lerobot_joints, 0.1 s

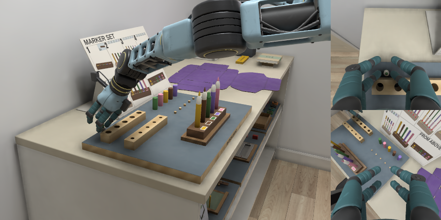R joints 55 70 -47 111 88 -71 81, 519 -251 249, 38 39 -84, 71 -71 0, 20, tips 19 -18 131, 19 18 131, -19 18 131, -19 -18 131. L joints 83 25 -112 57 -107 39 -43, 701 210 68, 54 0 -84, 0 -100 0, 20, tips 19 18 131, 19 -18 131, -19 -18 131, -19 18 131. Torso joints 730. Base. Camera 151 905 456, 41 -84 -37, -89 -45 3
{"right_j1.pos": 55.1, "right_j2.pos": 70.0, "right_j3.pos": -46.8, "right_j4.pos": 111.1, "right_j5.pos": 88.1, "right_j6.pos": -70.7, "right_j7.pos": 80.5, "right_grip.pos": 17, "right_thumb_x.pos": 18.6, "right_thumb_y.pos": -18.0, "right_thumb_z.pos": 131.3, "right_index_x.pos": 18.6, "right_index_y.pos": 17.7, "right_index_z.pos": 131.4, "right_middle_x.pos": -18.6, "right_middle_y.pos": 17.9, "right_middle_z.pos": 131.1, "right_ring_x.pos": -18.6, "right_ring_y.pos": -18.2, "right_ring_z.pos": 131.2, "left_j1.pos": 83.0, "left_j2.pos": 25.5, "left_j3.pos": -112.0, "left_j4.pos": 57.0, "left_j5.pos": -107.2, "left_j6.pos": 39.4, "left_j7.pos": -42.7, "left_grip.pos": 18, "left_thumb_x.pos": 18.6, "left_thumb_y.pos": 18.4, "left_thumb_z.pos": 131.0, "left_index_x.pos": 18.6, "left_index_y.pos": -18.1, "left_index_z.pos": 131.0, "left_middle_x.pos": -18.6, "left_middle_y.pos": -18.1, "left_middle_z.pos": 131.3, "left_ring_x.pos": -18.6, "left_ring_y.pos": 18.3, "left_ring_z.pos": 131.3, "t1.pos": 729.8, "forward.pos": 0.0, "left.pos": 0.0, "turn_left.pos": 0.0}

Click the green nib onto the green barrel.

{"right_j1.pos": 55.2, "right_j2.pos": 69.9, "right_j3.pos": -46.8, "right_j4.pos": 111.1, "right_j5.pos": 88.1, "right_j6.pos": -70.8, "right_j7.pos": 80.6, "right_grip.pos": 17, "right_thumb_x.pos": 18.6, "right_thumb_y.pos": -18.0, "right_thumb_z.pos": 131.3, "right_index_x.pos": 18.6, "right_index_y.pos": 17.8, "right_index_z.pos": 131.3, "right_middle_x.pos": -18.6, "right_middle_y.pos": 17.7, "right_middle_z.pos": 131.1, "right_ring_x.pos": -18.6, "right_ring_y.pos": -18.0, "right_ring_z.pos": 131.1, "left_j1.pos": 83.0, "left_j2.pos": 25.4, "left_j3.pos": -112.0, "left_j4.pos": 57.0, "left_j5.pos": -107.3, "left_j6.pos": 39.4, "left_j7.pos": -42.7, "left_grip.pos": 17, "left_thumb_x.pos": 18.6, "left_thumb_y.pos": 15.9, "left_thumb_z.pos": 131.0, "left_index_x.pos": 18.6, "left_index_y.pos": -15.6, "left_index_z.pos": 131.0, "left_middle_x.pos": -18.6, "left_middle_y.pos": -15.1, "left_middle_z.pos": 131.3, "left_ring_x.pos": -18.6, "left_ring_y.pos": 15.8, "left_ring_z.pos": 131.2, "t1.pos": 729.8, "forward.pos": 0.0, "left.pos": 0.2, "turn_left.pos": 0.0}
